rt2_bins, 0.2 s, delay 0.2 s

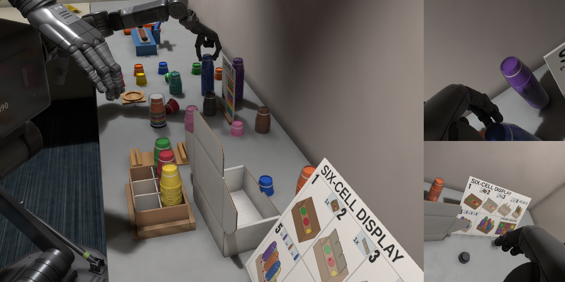R 463 -184 440, 0 0 -100, 100 0 0, 96, tips 15 -12 123, 21 106 124, 4 106 125, -13 107 122, -28 104 102. L 361 690 159, 0 0 -100, -79 -61 0, 37, tips 15 -18 125, 24 -70 126, 6 -70 126, -10 -40 66, -22 -39 59. Base. Camera 887 -739 745, -28 80 -54, 94 34 0

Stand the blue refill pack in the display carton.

0 128 128 128 128 128 128 0 128 128 128 128 128 128 128 128 128 128 128 128 128 128 128 128 128 134 128 128 127 204 129 127 128 128 129 128 128 130 128 128 128 127 128 128 127 128 128 128
